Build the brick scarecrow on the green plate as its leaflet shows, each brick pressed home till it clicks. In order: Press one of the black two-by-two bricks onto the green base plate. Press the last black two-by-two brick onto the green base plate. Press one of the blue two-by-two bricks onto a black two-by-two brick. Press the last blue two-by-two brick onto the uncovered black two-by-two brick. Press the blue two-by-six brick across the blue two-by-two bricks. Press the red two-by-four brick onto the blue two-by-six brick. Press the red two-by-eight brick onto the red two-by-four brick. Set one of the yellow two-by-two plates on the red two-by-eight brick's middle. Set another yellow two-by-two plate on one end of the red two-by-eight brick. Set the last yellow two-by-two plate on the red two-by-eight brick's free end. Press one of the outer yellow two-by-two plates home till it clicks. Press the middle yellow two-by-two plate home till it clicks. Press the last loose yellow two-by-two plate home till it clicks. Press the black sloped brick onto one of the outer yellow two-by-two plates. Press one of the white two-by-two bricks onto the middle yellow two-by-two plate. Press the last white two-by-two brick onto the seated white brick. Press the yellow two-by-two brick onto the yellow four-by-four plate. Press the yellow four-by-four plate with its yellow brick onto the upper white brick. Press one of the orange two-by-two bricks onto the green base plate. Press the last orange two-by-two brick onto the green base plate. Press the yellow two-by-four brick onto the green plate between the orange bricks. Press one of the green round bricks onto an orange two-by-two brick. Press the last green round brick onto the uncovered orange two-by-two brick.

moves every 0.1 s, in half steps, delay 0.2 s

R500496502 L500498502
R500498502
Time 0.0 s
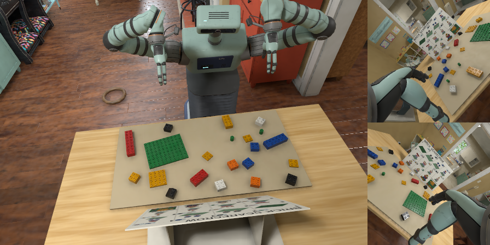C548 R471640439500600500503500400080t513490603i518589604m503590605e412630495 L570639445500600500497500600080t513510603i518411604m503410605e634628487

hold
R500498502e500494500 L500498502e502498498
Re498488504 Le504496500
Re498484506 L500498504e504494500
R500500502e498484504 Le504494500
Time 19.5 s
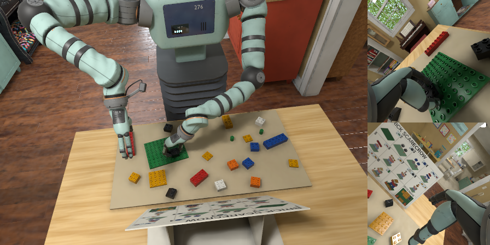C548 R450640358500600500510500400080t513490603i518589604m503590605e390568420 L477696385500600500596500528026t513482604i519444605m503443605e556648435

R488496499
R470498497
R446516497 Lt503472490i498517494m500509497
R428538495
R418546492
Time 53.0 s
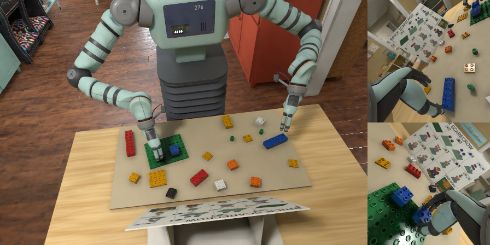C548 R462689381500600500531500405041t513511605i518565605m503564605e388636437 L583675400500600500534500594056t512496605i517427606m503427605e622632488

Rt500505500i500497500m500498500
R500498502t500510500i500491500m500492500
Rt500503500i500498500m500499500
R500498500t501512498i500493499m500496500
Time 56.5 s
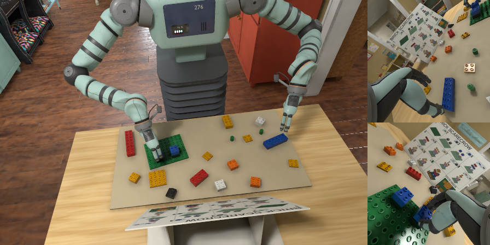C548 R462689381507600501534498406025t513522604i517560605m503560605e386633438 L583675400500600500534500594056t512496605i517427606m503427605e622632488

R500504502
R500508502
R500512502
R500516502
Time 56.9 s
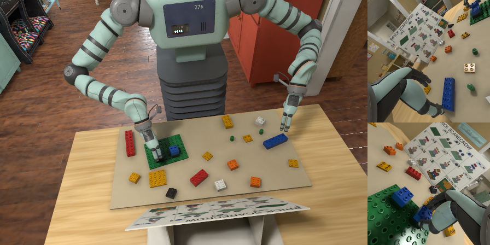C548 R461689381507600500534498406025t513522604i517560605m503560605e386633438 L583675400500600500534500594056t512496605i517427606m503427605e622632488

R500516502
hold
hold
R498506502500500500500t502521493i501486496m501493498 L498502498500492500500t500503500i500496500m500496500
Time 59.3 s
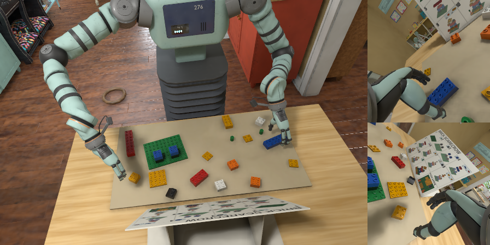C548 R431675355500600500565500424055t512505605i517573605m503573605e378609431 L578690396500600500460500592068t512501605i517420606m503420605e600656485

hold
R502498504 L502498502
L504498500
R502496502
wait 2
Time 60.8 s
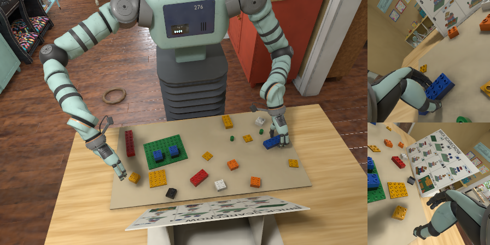C548 R431675355500600500565500424055t512505605i517573605m503573605e378609431 L579697396500600500460500592034t513484605i517437606m503439606e599656486

L488458499t501485496i500510497m500506497
L456460498t502475491i500516494m500509496
L424472494t503472490i500517494m500510496e457524470
L406480493500502500500t503472490
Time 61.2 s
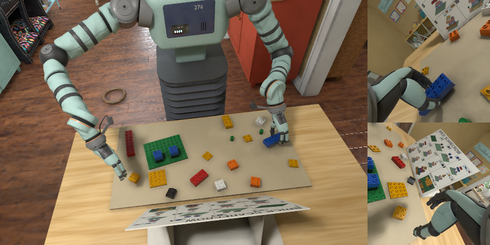C548 R431675355500600500565500424055t512505605i517573605m503573605e378609431 L578692395500600500460500592027t513482605i517442605m503442605e598657485

L402486492500504500500i499517494
L401486490
L401486490500502500500t502474491
L402486490t502475491i499516495m501509497e429514463
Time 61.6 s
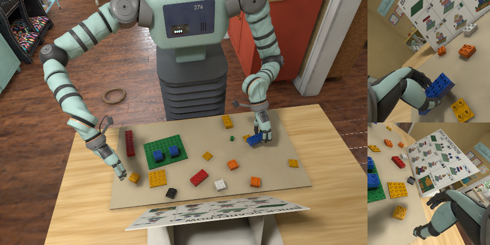C548 R431675355500600500565500424055t512505605i517573605m503573605e378609431 L558688394500600500461500592026t513481604i518443605m503442605e586663478

L402486490500502502500t502476492i499515495e444504454
L402484490500504502500t502477492m501508497e462492442
L403484488t502478493i500514496e458488441
L407484487500502500500e438488454
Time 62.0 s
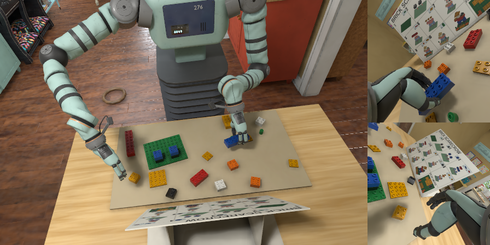C548 R431675355500600500565500424055t512505605i517573605m503573605e378609431 L539686391500600500462500592026t513481604i517443605m503442605e570666469

L405482488e427488463
L402482490498504502500e429484463
L402484490e443476452
L403486488500504502500e454464437
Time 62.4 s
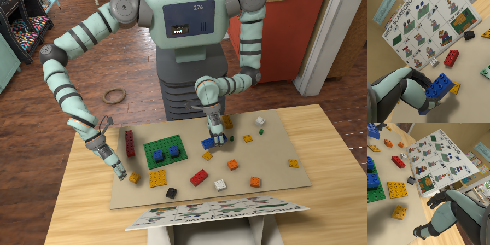C548 R431675355500600500565500424055t512505605i517573605m503573605e378609431 L514682388501600501464500593026t513481604i518443605m504442605e557663458

L405486488500504502500e459452430
L405488488500504502500e457444429
L404492490500506502500e452436433
L408496491500506502500e450430437
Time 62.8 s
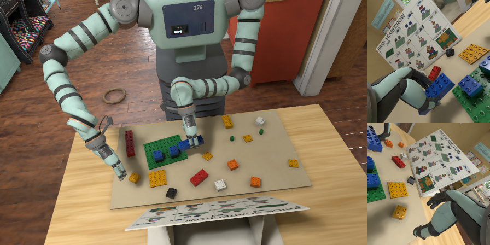C548 R431675355500600500565500424055t512505605i517573605m503573605e378609431 L491680385501600500466500594026t513481604i518443605m504442605e545655445

L420500492500506502500e453428445
L452512495e472448463
L484520498e492470479
L500514502e501486488
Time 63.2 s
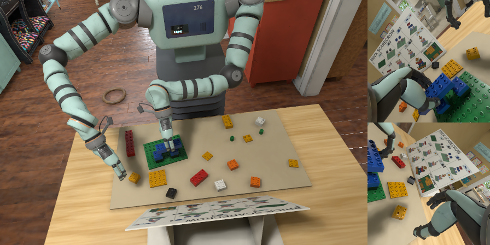C548 R431675355500600500565500424055t512505605i517573605m503573605e378609431 L471680382501600500470501595026t513481604i518443605m504442605e534641432

hold
L504498502
hold
hold
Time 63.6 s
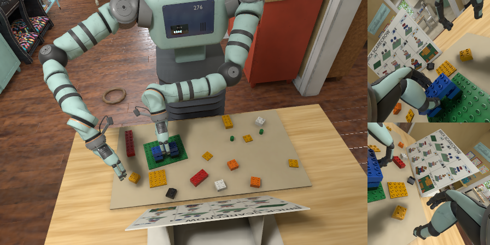C548 R431675355500600500565500424055t512505605i517573605m503573605e378609431 L469683382501600499471501596026t513481604i518443605m504442605e533637429

hold
hold
hold
hold
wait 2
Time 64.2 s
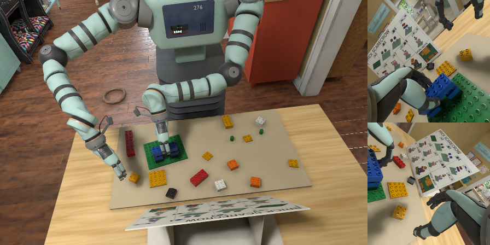C548 R431675355500600500565500424055t512505605i517573605m503573605e378609431 L469683382500600500471500596026t513481604i518443605m504442605e533637429

L502496504
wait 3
L504500502502500500500
L504504504e501492494
L504504504e501488490
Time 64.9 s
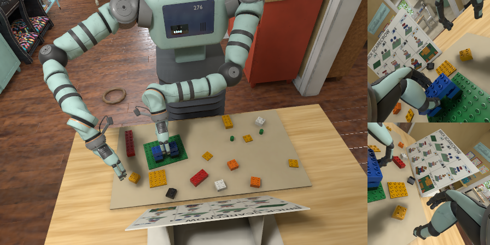C548 R431675355500600500565500424055t512505605i517573605m503573605e378609431 L469683382500600500471500596026t513481604i518443605m504442605e533637429

L502502502e499488490
L502500502e499488492
L502496500e499488492
L504496502t502477492e501488492
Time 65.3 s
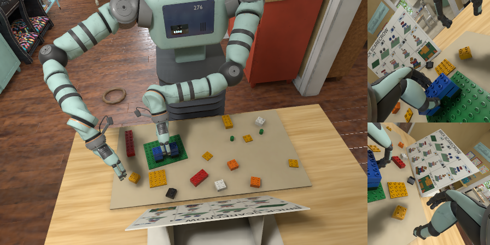C548 R431675355500600500565500424055t512505605i517573605m503573605e378609431 L469685382500600501471500596026t513481604i518442605m504442605e534635428

Le501490490
L502498504
Lt503475492i499516495m500509497e495488493
L500496504t503474491i499517494m500510497
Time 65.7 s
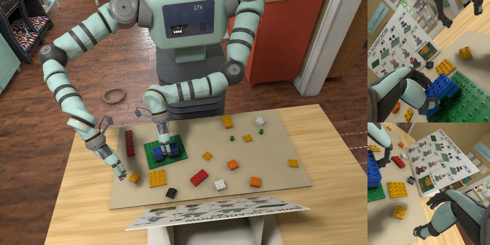C548 R431675355500600500565500424055t512505605i517573605m503573605e378609431 L469685382500600501471500596026t513481604i518442605m504442605e534633426

L498498502e495484491
L500500500e495484489
L504502502i499516495e499488492
L504510502t503475492m500509497e496492496
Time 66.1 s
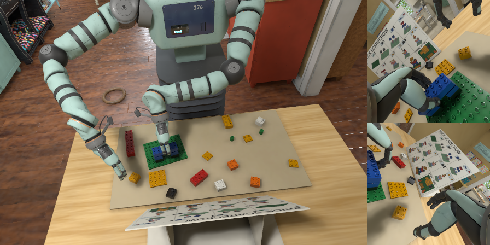C548 R431675355500600500565500424055t512505605i517573605m503573605e378609431 L469685382500600500471500596026t513481604i518443605m504442605e534631424

L504518502e494494497
L504524502e492496499
L502526502t502476492e492498501
L504520502
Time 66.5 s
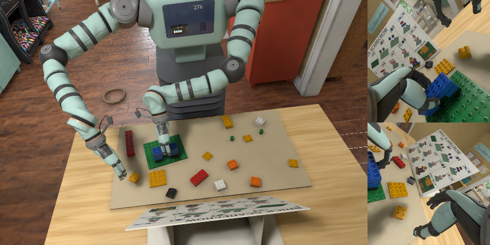C548 R431675356500600500565499424055t512505605i517573605m503573605e378609431 L469686382500600500471500596025t513481604i517443605m504442605e534628423

L504514502t502474491i500517494
hold
Lt502472490m500509497
R504496502t500497500i500503501m501504501 L502504502t502479494i499513496m500507498
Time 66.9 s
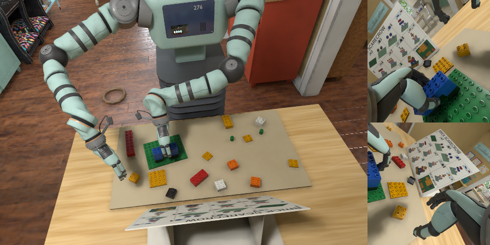C548 R431675355500600500565500424055t512505605i517573605m503573605e378609431 L469689382500600500471500596025t513481604i518443605m504443605e533628423

R510498503t500494500i500506501m501507501 L502502502t500493499i499504499m500502500
R518500502i500505500 L502498502t500501500i500499500m500499500e496490496
R522502502m500503500 L502494502t500501500m500499500
R524500502 L502490502t500501500i500499500m500498500
R528500503 L504472504t500501500i500498500m500498500
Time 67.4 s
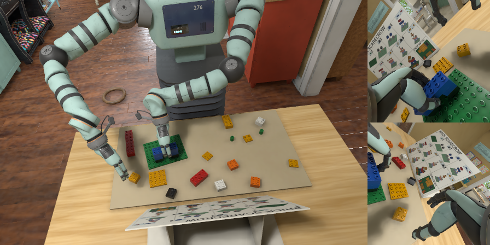C548 R433675356500600500565500424065t512501605i517579606m504579606e379609431 L469688382500600501471499596028t513483604i517442605m504442605e533627422

R534502505 L512452505t500505500i500494500m500494500
R538502506 L537448508500504500500t500504500i500494500
R540502504 L567458513500510500500t500502500m500496500e579488476
R542504502 L587478515500512500500e599492480
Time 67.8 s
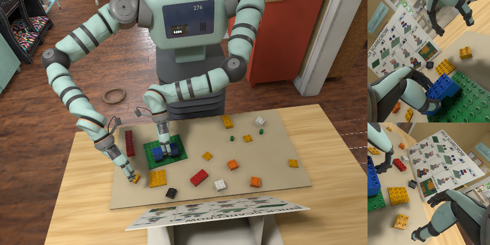C548 R439677356500600500565500424067t512499605i517579605m504580606e381611429 L470683382500600501471499596034t513485604i518439605m504439605e536625420

R542504502 L599498514500512500500e603500492
R542504504 L603508510500512498500e604502500
R540504504 L602510508502510498500e604496508
R540506504 L602510504502510500500e601492514
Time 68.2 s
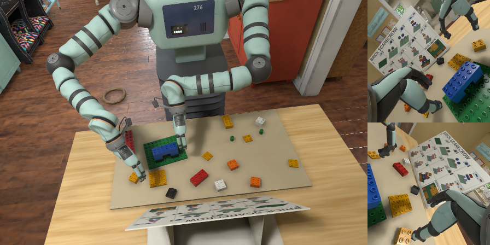C548 R448678356500600500565500424067t512499605i517579605m504580606e385614425 L487678385499600500479500598040t513487604i518435605m504435605e557624417

R546504505 L602508500500510500500e600484522
R566508505 L605510498500510498500e596482528
R586512505 L603510494500510498500e591476531
R596514506 L603510492502510500500
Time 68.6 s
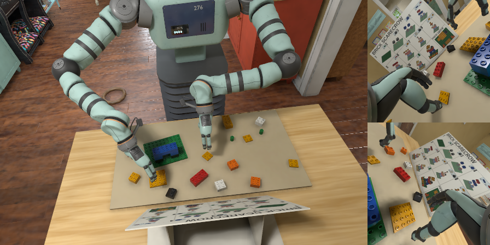C548 R457680356500600500565500424067t512499605i517579605m504580606e389618422 L510681386499600500487500599040t513487604i518435605m504435605e580622420

R598514506500500500500 L601508492502508500500
R596514506 L601508492500508500500
R594514505 L600508490500510500500e566466545
R588512505 L600506488500510500500e558462542
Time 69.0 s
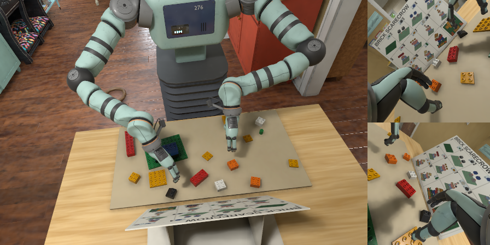C548 R477684357500600500565500424067t512499605i517579605m504580606e403625416 L533683384500600500495500600040t513487604i518435605m504435605e600616428

R578512506 L600506486500508500500e550468543
R554516505 L598508484500508500500e540468538
R530514503 L597506480500510500500
R510508503 L595506475500510500500
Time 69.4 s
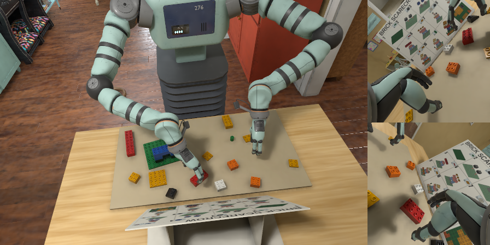C548 R497688358500600501565501424067t512499605i517579605m504580606e418630412 L555685381500600500502500600040t513487604i518435605m504435605e614609439

R500500502 L593508473500508500500
L587506473498508500500
L579506474498508500500
L554508481500506500500
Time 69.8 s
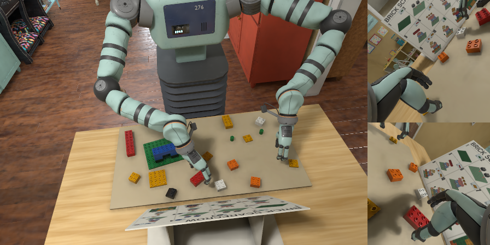C548 R501690358500600500565500424067t512499605i517579605m504580606e422632412 L577688375500600501509499600040t513487604i518435605m504435605e620603445

L529512491500504500500
L510506497
L500500500
hold
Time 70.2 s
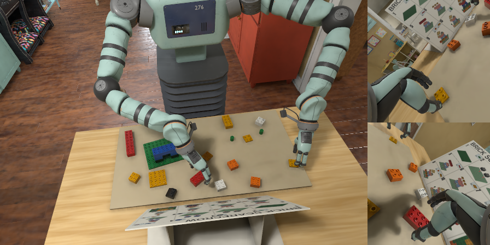C548 R501690358500600500565500424067t512499605i517579605m504580606e422632412 L590691371499600500514500599040t513487604i518435605m504435605e620600445

hold
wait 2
L496496502
R496498502 L494496501
hold
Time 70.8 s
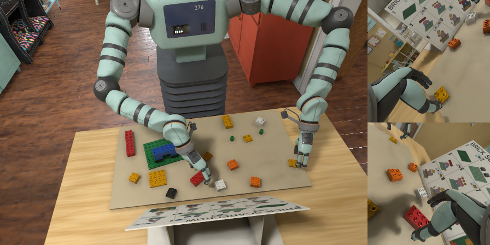C548 R501690358500600500565500424067t512499605i517579605m504580606e422632412 L590691370499600500514500599040t513487604i518435605m504435605e620601445

R498496502
hold
hold
R498516502t501503500i500496500m500496500
R498532504t501508500i500490500m500490500
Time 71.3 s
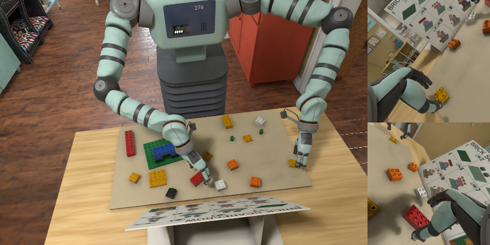C548 R501690358500600500565500424067t512499605i517579605m504580606e422632412 L590691370499600500514500599040t513487604i518435605m504435605e620601445

R498528504t500510500i500488500m500488500
R498516502t500510500i500489500m500488500
R498506502t500510500i500488500m500488500
R498500502t500509500i500488500m500487500
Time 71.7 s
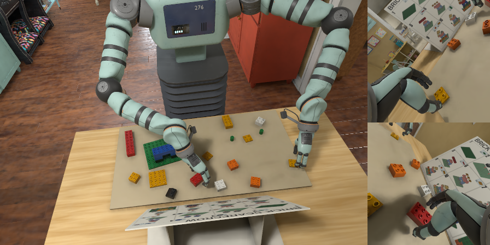C548 R501695358500600500565500424052t513506605i517570605m504571606e424634413 L590691370499600500514500599040t513487604i518435605m504435605e620601445

Rt500510500i500494500m500494500
R498494502i500497500m500497500
R496474504t501509498i500493498m500497498
R487454505500504500500t502519494i500485495m500492496
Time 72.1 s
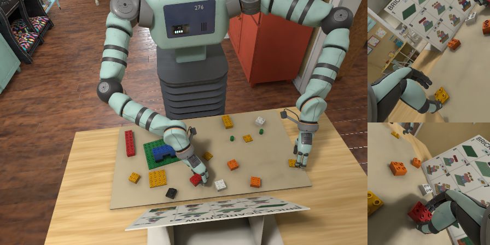C548 R501697358500600500565500424030t513516605i517558606m504558606e424635413 L590691370499600500514500599040t513487604i518435605m504435605e620601445

R462448516500514500500t502526491i500481493m500490496e456482502
R437450530500522500500e432484513
R429448545500526500500t502529490i499480493m500489497
R434446556502528500500
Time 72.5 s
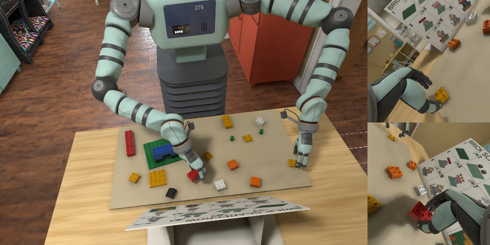C548 R498690358500600500563500422026t513518605i518556605m504557605e418632413 L590691370499600500514500599040t513487604i518435605m504435605e620601445

R433450564502528500500t503529490
R433460566502526500500t503527491i498482494
R431476563502524500500t503525492i498484495m500490497
R436490558502520502500t503522493i498486495m500492497
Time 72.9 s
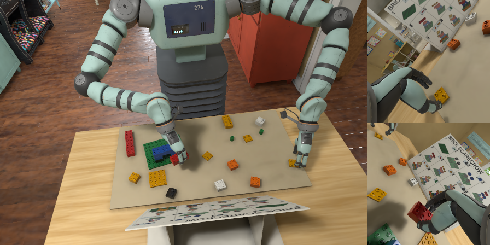C548 R482678370500600499543499410026t512518605i519556605m503557605e402630419 L590691370499600500514500599040t513487604i518435605m504435605e620601445

R458510538502512502500t502520494i499487496
R482524518t502518495i499488496m500493497
R493518507t501517496i499489497m501494498
Rt502520495i499487496m501493498 L500498502
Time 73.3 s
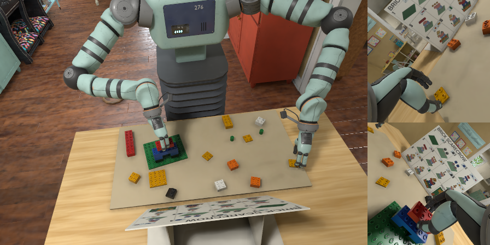C548 R470675381500600500531500405026t513517605i518556605m503556605e391629428 L590691370499600500514500599040t513487604i518435605m504435605e620601445

Rt502523494i500486496
R500498502t502524493i500485495m500492497
hold
hold
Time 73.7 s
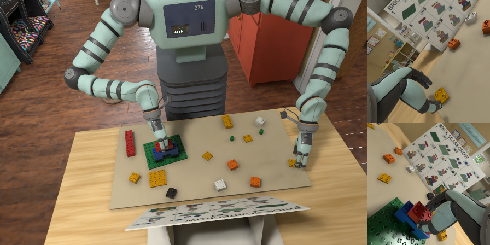C548 R469678382500600500530500405026t513517604i517556605m504556605e391630429 L590691370499600500514500599040t513487604i518435605m504435605e620601445

R500502500
R500508498498498498500
hold
R498500500
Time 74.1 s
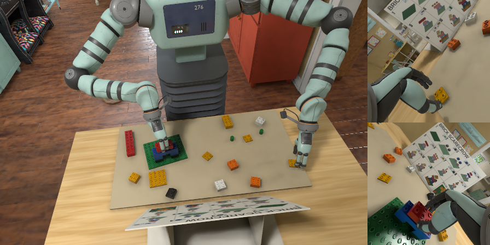C548 R469679382500600500530500405026t513517604i518556605m504556605e391631429 L590691370499600500514500599040t513487604i518435605m504435605e620601445

R500498502
hold
R500498504
R497498506
R496498504
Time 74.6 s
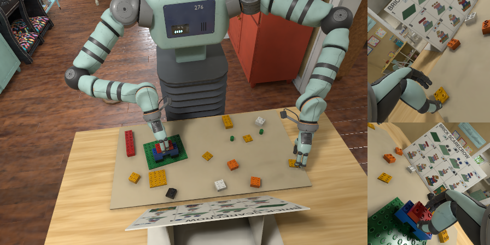C548 R469680382501600500531500405026t513517604i518556605m504556605e391631430 L590691370499600500514500599040t513487604i518435605m504435605e620601445

R496498500
R498500500
R500504500
R500512502
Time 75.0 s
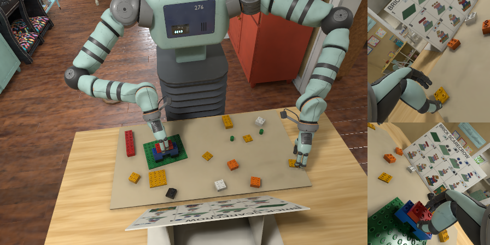C548 R469680382501600500531500405026t513517604i518556605m504556605e390631430 L590691370499600500514500599040t513487604i518435605m504435605e620601445

R500520502
R500526502
R500528502t502526492i499484494m500492497
R498520502
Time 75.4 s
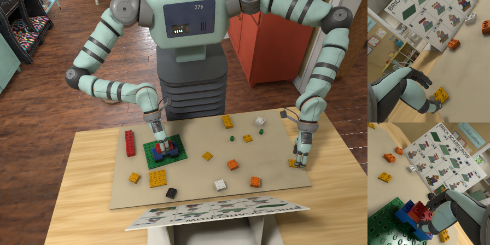C548 R469681382501600499531499405026t513517604i518555605m504556605e391632430 L590691371499600500514500599040t513487604i518435605m504435605e620601444

R498510502
Rt502527491i500484494m500492497
hold
Rt501522494i499487496m500494498
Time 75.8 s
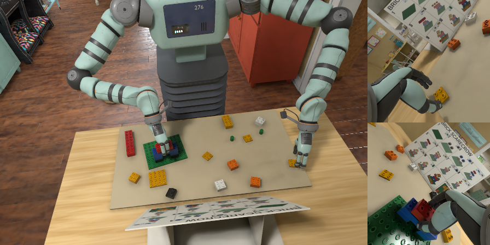C548 R469684382501600500531499405025t513517604i517555605m503555604e391633431 L590691370499600500514500599040t513487604i518435605m504435605e620601444

R498500502t500507499i499496499m500498500
R500496502t500499500i499500500m500501500
R498490502t500499500i500501500m500501500
R498482504t500499500i500502500m500502500 L498496502
R497478506500502500500t500499500i500502500m500502500
